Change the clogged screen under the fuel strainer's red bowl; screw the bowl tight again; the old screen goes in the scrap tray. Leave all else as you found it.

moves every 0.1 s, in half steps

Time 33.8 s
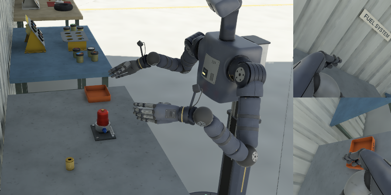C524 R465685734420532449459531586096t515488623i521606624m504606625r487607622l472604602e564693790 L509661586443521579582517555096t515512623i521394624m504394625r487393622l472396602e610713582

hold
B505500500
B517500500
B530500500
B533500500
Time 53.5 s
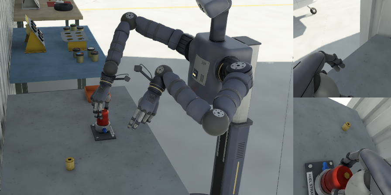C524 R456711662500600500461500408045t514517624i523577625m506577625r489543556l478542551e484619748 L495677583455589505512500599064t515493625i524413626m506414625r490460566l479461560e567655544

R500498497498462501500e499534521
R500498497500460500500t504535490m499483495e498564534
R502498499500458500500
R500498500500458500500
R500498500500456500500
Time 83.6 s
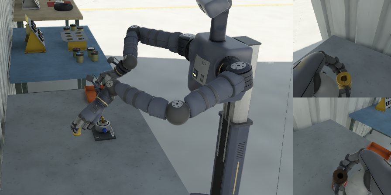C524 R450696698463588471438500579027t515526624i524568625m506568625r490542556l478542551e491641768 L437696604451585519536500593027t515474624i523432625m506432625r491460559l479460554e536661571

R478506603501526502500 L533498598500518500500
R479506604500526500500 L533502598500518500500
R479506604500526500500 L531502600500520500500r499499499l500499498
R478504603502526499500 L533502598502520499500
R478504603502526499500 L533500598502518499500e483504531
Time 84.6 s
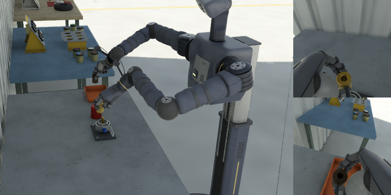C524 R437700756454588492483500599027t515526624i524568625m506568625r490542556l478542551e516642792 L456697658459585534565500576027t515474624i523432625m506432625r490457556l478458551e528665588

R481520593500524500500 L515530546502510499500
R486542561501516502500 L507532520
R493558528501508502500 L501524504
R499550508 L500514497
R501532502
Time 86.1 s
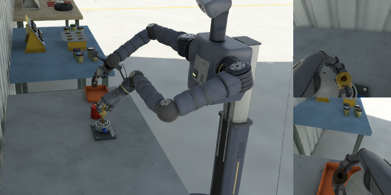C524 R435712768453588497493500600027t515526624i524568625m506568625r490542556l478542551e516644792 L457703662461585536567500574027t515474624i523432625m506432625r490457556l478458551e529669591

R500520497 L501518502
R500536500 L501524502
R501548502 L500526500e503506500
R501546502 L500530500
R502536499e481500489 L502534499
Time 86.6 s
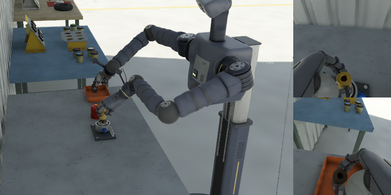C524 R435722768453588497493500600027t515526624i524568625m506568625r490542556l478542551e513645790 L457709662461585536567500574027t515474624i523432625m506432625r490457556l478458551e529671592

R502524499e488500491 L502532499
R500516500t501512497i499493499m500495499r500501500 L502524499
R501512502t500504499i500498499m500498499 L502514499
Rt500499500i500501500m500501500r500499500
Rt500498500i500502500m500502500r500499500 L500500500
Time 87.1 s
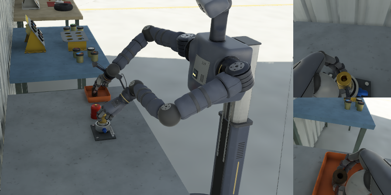C524 R435727768453588497493500600029t515525624i524569625m506569625r490543556l478542551e511646789 L457715662461585536567500574027t515474624i523432625m506432625r490457556l478458551e530674592

Rt500497500i500503500m500503500
Rt500496500i500504500m500504500
Rt500492500i500507500m500507500r500500503l500498503
Ri500505500r500499504l500499503
Rr500499507l501498506
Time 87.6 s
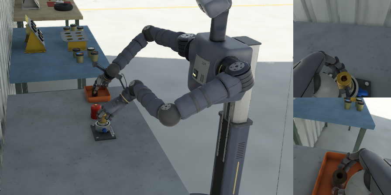C524 R435727768453588497493500600044t515518624i524577625m507576625r490541559l478541553e511646789 L457715662461585536567500574027t515474624i523432625m506432625r490457556l478458551e530674592

Ri500501500l501500504
Rr500499504l500500503
Rr500500502l500500502
Rr500500502
hold
Rl500499501
R502498499500498500500i500501500m500501500 Lt500489498i500506499m500506498
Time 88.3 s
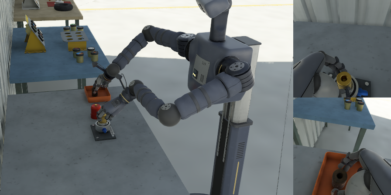C524 R435727768453588497493500600047t515516624i524577625m507577625r490540566l478540558e511646789 L457715662461585536567500574027t515474624i523432625m506432625r490457556l478458551e530674592

R500488500500492500500 Lt500496499i500502499m500502499
R500476500500486500500t500498500i500502500m500502500l501500501 L500498500t500501500i500499500m500499500
R500460500500476500500 L500488500t500502500i499497500m500498500
R500446503500466500500t500497500i500502500m500502500 L502474499t500499500i500499500m500499500
R500444500500462500500 L502450499t500501500i500499500m500499500
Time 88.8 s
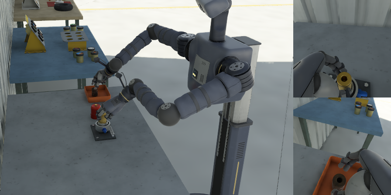C524 R435719768454588489475500597051t515514624i524579625m507580625r490540566l479539560e520643794 L457712662461585536567500574032t515477624i523430625m506430625r490457556l478458551e530673592

R502448496502462499500t500498500i500502500m500502500 L503432490498498501500t500503500i500496500m500496500e490466490
R501458489504462499500 L510432460500492500500t500511500i500488500m500489500r500502503l500501504e497462470
R501466482504462499500t500498500i500502500m500502500 L517448427499484498500t500504500i500496500m500496500l500501503
R504474472506464498500 L520468404499480498500t500509500i500492500m500492500r500502506l501502506
R503480465507464500500i500502500m500502500 L523484395499478498500t500504500i500498500m500497500l500500503e533494434
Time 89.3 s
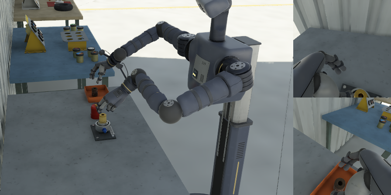C524 R435708763462590477443497582056t514512624i524582625m507582625r490540566l479539560e530642799 L460697648457585531559500581046t515484624i524422625m506422625r490459560l478460554e532666582

R504488462509464498500 L524492393500478497500t500506500i500495500m500495500l500500503e537494434
R506494458510464497500t501498500i500502500 L523492395499478498500r500500502l500500502e540494437
R506496455512464499500 L523492395499478498500m500498500r500500502e542494440
R505498454510464500500t500498500m500502500 L524492393499478498500t500502500i500498500m500498500r500500502e545492443
R505498454510464500500 L524492393499478498500r500500502l501500501e545492448
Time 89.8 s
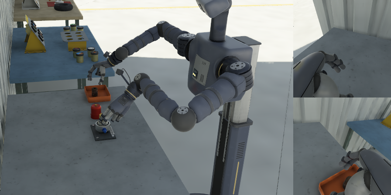C524 R437706752472592474419491557059t515510624i524584625m507584625r490540566l479539560e531641799 L466695618453586521541500591057t515489624i524417625m506417625r490459564l478460558e543665565

R506498452512464499500t500498500i500501500 L523492395499478498500e548490448
R506498452510466497500 L523492395499478498500i500499500e549490452
R505498454510466497500t500498500i500502500m500501500 L523490395499478498500t500501500i500499500m500499500r500500501l500501501e550490457
R506496455512464499500 L523490395499476498500e550488460
R505496454512464499500i500502500m500502500 L522492397499478498500i500499500m500499500e549486462
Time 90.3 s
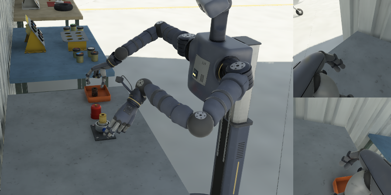C524 R439706739482596477404488526063t515507624i524586625m507586625r490540566l479539560e528642798 L472693589451587510521500598060t515491624i524416625m507415625r490459566l479461559e557662552

R506498452510464497500t500499500 L519492407499480498500
R505498454510464497500t500498500i500502500m500502500 L518494421499484498500
R505498454512464499500 L510496444499488498500
R505498454510464500500t500498500i500502500m500502500 L507496467500492500500
R505498454509464498500 L503498485
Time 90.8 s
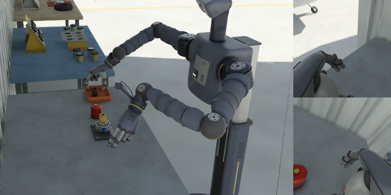C524 R440705726491598483401489491068t515506624i524588625m507588625r490540566l479539560e522642796 L476691570451587503508500600061t515491624i524415625m507415625r490459566l479461560e565660546

R505498454510464497500t500498500
R506498452512464499500
R506498452512464499500i500502500m500502500
R506498452512464499500t500499500
R506498452512464499500t500498500
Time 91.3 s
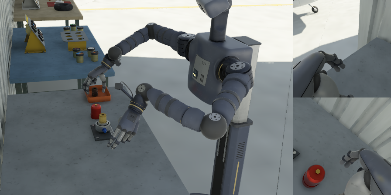C524 R442705713497600491410494457072t515504624i524590625m507590625r490540566l479539560e514643791 L476691569451587503507500600061t515491624i524415625m507415625r490459566l479461560e566660546

R506498452512466499500e465494477
R508496454512466499500i500501500m499501500e465490477
R505498461509472498500
R504500472506478498500
R502500486
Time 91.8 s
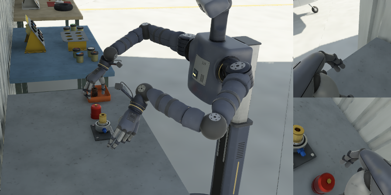C524 R444704703500600500426500433074t515502624i524591625m506591625r490540566l479539560e505641785 L476691569451587503507500600061t515491624i524415625m507415625r490459566l479461560e566660546

hold
R503500500500500500500
hold
R500500500
hold
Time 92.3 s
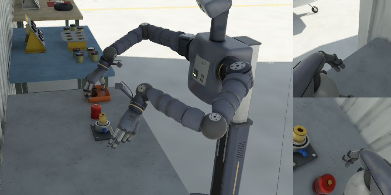C524 R444704702500600500427501432074t515502624i524591625m506591625r490540566l479539560e505641784 L476691569451587503507500600061t515491624i524415625m507415625r490459566l479461560e566660546

R500504500500496500500
R500512500498490501500
R500522500498484501500
R498534501500476500500
R499540498500470500500
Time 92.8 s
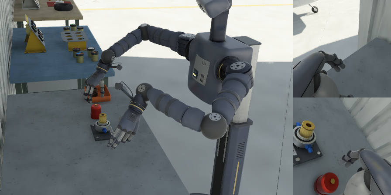C524 R444710702500600500438500422074t515502624i524591625m506591625r490540566l479539560e504642784 L476691569451587503507500600061t515491624i524415625m507415625r490459566l479461560e566660546

R499542498500468500500
R500538500498468501500t500504500i499498500m500498500
R500534500498468501500t500508500i499496500m500496500r500500499l500500498
R500534500500468500500t500502500i500499500m500499500r500500501l500499500
R500534500500468500500t500508500i500495500m500495500r500500499l500500499
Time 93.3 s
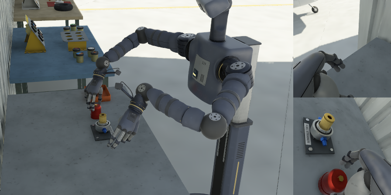C524 R444720702500600499464500407067t515507624i524589625m506589625r490540566l479539559e501646780 L476691569451587503507501600061t515491624i524415625m507415625r490459566l479461560e566660546

R500528500500470500500t500502500i500499500m500499500r500500501l500500501
R500522500501476502500t500507500i500496500m500497500r500500499l500501499
R500514500501484502500t500497500i501500500m501500500r500500501l500500501
R500506500i501500500
Ri500501500
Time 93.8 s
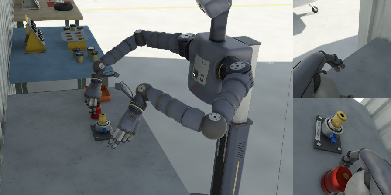C524 R443725702500600500479500402063t515508624i524586625m507587625r490540566l479539560e499649778 L476691569451587503507500600061t515491624i524415625m507415625r490459566l479461560e566660546

Rt500498500
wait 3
R501500502
hold
R501500502
hold
hold
Rt500504500i500496500m500496500
Rt500512500i500488500m500488500
Ri500488500
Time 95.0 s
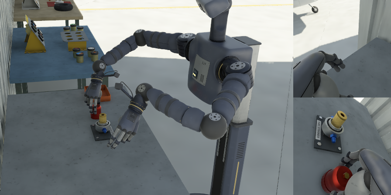C524 R444725702500600500479500402050t515514625i524579625m507579625r490540566l479539560e499649778 L476691569451587503507500600061t515491624i524415625m507415625r490459566l479461560e566660546

Rt500511500i500490500m500490500
Rt501510498i499497499m499497499r500500499l500500499
Rt503529493i498489498m499490497r500500497l501500497
Rt505545484i498481495m499482493
Ri498478495m499479493r500500497l501501497
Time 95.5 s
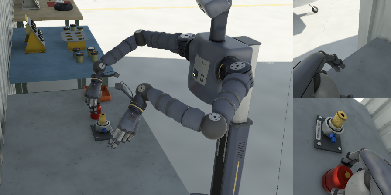C524 R444725702500600500479500402045t515518624i524578625m506578625r490540564l479539557e499649778 L476691569451587503507500600061t515491624i524415625m507415625r490459566l479461560e566660546

R500498500500498500500t504546482i498473493m499475491r500500497l501500497
R500488500500492500500r500500497e495490496
R500474500500484500500t504544483i498474494r500500497l500500498
R499458498500474500500t504542485i497477495m500478493r500500497l500500498
R502448499500466500500t503535489i498481496m501481494l500500498
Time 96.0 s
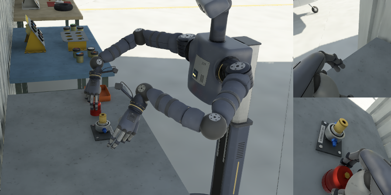C524 R443718702500600500494500400045t515517624i524577625m505577625r491540559l479539553e498648777 L476691569451587503507500600061t515491624i524415625m507415625r490459566l479461560e565660546

R500444500500462500500t502527493i498485497m501485496r500501497l500501498
R500444500500462500500t502528493
R500446500500462500500t502529493r499501498l500501499
R500446500500462500500
R500448497502462499500t502531492i498484497r499501499l500501499
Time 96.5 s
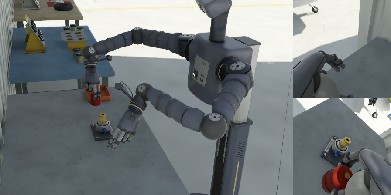C524 R443704702499600499530500405046t514516624i524576625m507577625r490541556l479541551e495645773 L476691569451587503507501600061t515491624i524415625m507415625r490459566l479461560e565660546

R502452493502462499500t503534490i498483496m499483495r500502499
R504458489500462500500t504536489i498482496m499482495e476482468
R506462485500464500500t504538488i498481495m499481494
R507468480500464500500t504539488i498480496
R507474477502462499500t504538488
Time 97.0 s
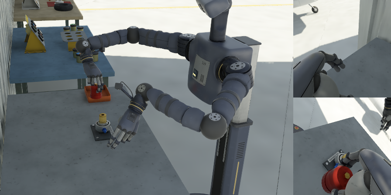C524 R445693698500600499561500421045t514516624i525576625m506577625r490543556l478541551e489642765 L476691569451587503507501600061t515491624i524415625m507415625r490459566l479461560e566660546

R509478473502462499500i497481496
R510482467500462500500t504537489
R512486463500462500500t504535490i497482496m500482495
R514490462500462500500m500483495
R514494459500462500500t504534490i498483496
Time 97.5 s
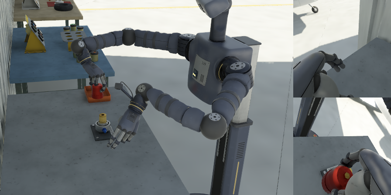C524 R448689689500600499586500448045t514516624i523576625m506577625r490543556l478541551e482641752 L476691569451587503507501600061t515491624i524415625m507415625r490459566l479461560e566660546

R514498456500464500500e481492449
R516498455500464500500
R516498455501462502500
R516500455501462502500
R516498455500462500500
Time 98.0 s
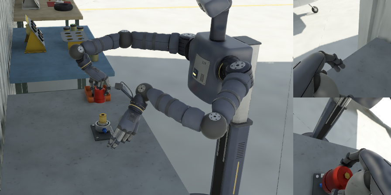C524 R452689677500600500598500482046t515516624i523576625m506577625r490543556l478541551e478640737 L476691569451587503507501600061t515491624i524415625m507415625r490459566l479461560e566660546

R516498455500462500500
R514498456500462500500
R514500456500462500500e497488440 Le499500498
R516504458500464500500e498476438
R512516466500464500500e500488444
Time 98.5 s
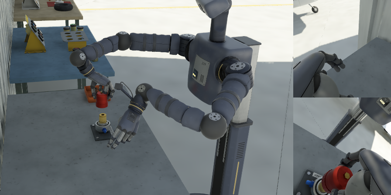C524 R455690665500600500599500517046t515516624i523576625m506577625r490543556l478541551e476638721 L476691569451587503507500600061t515491624i524415625m507415625r490459566l479461560e565660546

R509528476500466500500
R506532488500476500500
R500526497500486500500
R498514501
R501504502
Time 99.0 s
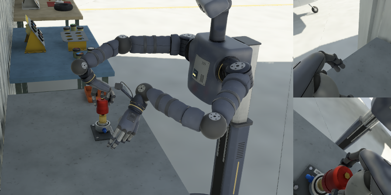C524 R456696662500600500594500533046t515516624i523576625m506577625r490543556l478541551e477640714 L476691569451587503507500600061t515491624i524415625m507415625r490459566l479461560e565659546

hold
hold
R500510500
R500524500
R500538500
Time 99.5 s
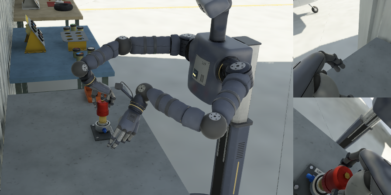C524 R456700662500600500594500533046t515516624i523576625m506577625r490543556l478541551e477642714 L476691569451587503507500600061t515491624i524415625m507415625r490459566l479461560e566659546

R500548500
R500542500
R500532500e502510496
R502524499
R502518499
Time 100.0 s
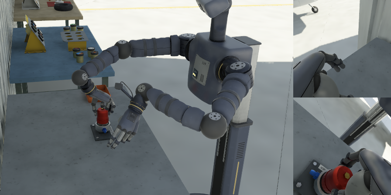C524 R456710662500600500594500533046t515516624i523576625m506577625r490543556l478541551e477646712 L476691569451587503507500600061t515491624i524415625m507415625r490459566l479461560e566659546

R501510502
hold
hold
R500502500500522500500
R500502500500550500500
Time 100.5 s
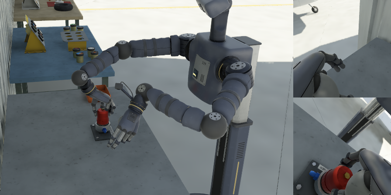C524 R456710662500600500598500522045t515516624i524576625m506577625r490543556l478541551e477647713 L476691569451587503507500600061t515491624i524415625m507415625r490459566l479461560e566659546

R500504500500578500500e497506558
R500504500500598500500
R500504500500608500500e504502600
R498504501498612501500
R498504501498612501500
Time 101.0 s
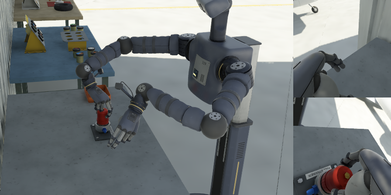C524 R456711662499600500576501435045t515516624i524577625m506577625r490543556l478541551e478648736 L476691569451587503507500600061t515491624i524415625m507415625r490459566l479461560e566659546

R498502501499610498500e523486599
R497502500499602498500t502535490
R497502500498592501500e521466564
R498502501498582501500
R497502500500570500500e511456524
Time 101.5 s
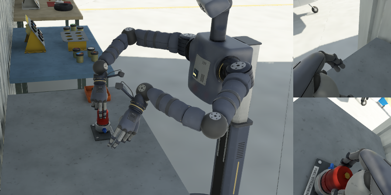C524 R457711662500600500500500400045t515516624i524577625m507577625r490543556l478541551e484641755 L476691569451587503507500600061t515491624i524415625m507415625r490459566l479461560e566659546

R497502500500562500500
R498502501500558500500
R498504501500558500500e503492508
R498504501500560500500
R498502501500564500500
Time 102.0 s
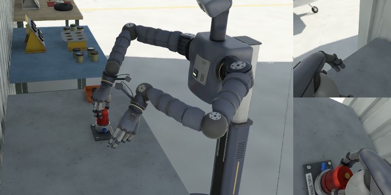C524 R457711662500600500447500415045t514517624i524576625m507577625r490543556l478541551e485636757 L476691569451587503507500600061t515491624i524415625m507415625r490459566l479461560e566659546

R498504501500568500500
R498504501500580500500
R498502501500594500500e480522450
R497502502500604500500
R497502502500610500500e473516412
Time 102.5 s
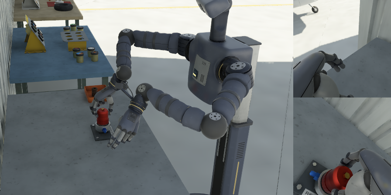C524 R457711662500600499402500482045t514516624i524576625m507577625r490543556l478541551e481641748 L476691569451587503507500600061t515491624i524415625m507415625r490459566l479461560e566659546

R497502502502612499500
R498500501502612499500e483518405
R498498501502610499500e489516407
R500498503502610499500e494492404
R500496503502610499500e498462408
